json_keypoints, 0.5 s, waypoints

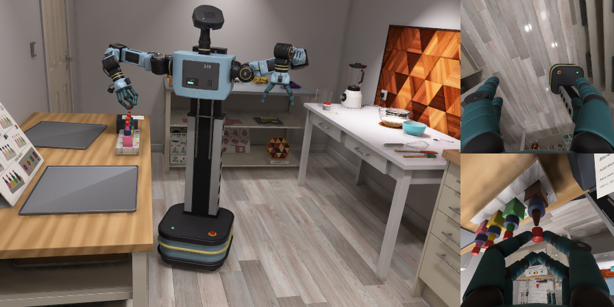R 327 -293 1020, 13 52 -85, -97 24 0, 13, tips 18 -14 130, 19 15 131, -19 7 127, -19 -7 127. L 388 419 1123, 0 0 -100, 0 -100 0, 112, tips 19 66 131, 19 -66 131, -19 -66 131, -19 66 131. Base. Camera 2159 450 1482, -94 -12 -33, -15 99 7
{"right": {"points": [311.7, -355.1, 1121.6, 342.6, -296.8, 1020.0, 310.9, -289.1, 1020.1], "thumb": [18.3, -14.0, 130.2], "index": [18.6, 14.9, 130.5], "middle": [-18.6, 6.5, 127.3], "ring": [-18.6, -6.6, 127.3]}, "left": {"points": [388.4, 419.1, 1243.4, 388.2, 353.2, 1123.4, 388.1, 484.9, 1123.4], "thumb": [18.6, 66.1, 131.1], "index": [18.6, -66.1, 131.0], "middle": [-18.6, -66.1, 131.0], "ring": [-18.6, 66.1, 131.0]}, "base": [0.0, 0.0, 0.000]}

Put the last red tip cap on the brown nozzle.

{"right": {"points": [312.6, -356.7, 1104.9, 337.3, -297.0, 1003.3, 317.9, -292.2, 1003.3], "thumb": [18.3, -6.5, 127.6], "index": [18.6, 2.5, 125.6], "middle": [-18.6, 3.3, 125.4], "ring": [-18.6, -3.3, 125.3]}, "left": {"points": [388.4, 419.3, 1243.4, 388.2, 353.3, 1123.4, 388.1, 485.0, 1123.3]}}
